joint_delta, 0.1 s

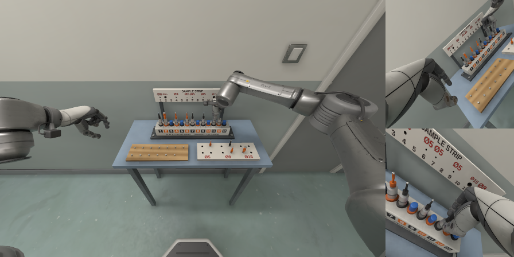R joints 75 47 -68 85 -127 67 -121, 732 -124 125, 4 0 -100, 100 0 4, 12, tips 15 31 134, 17 69 135, 7 48 74, -11 44 70. L joints 43 112 -60 142 41 -26 64, 506 362 230, 20 -7 -98, -92 33 -21, 18, tips 15 -27 134, 17 -75 136, 7 -47 80, -11 -44 71. Torso joints 722. Base. Head 0 43. Camera 137 2 594, 72 0 -69, 0 -100 0

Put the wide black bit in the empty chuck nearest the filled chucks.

R500499500498501499499501t500500500i500500500m499500507r500500500 L501499501499503499498501t500500500i500500500m500500500r500500500 B500500500 E500499
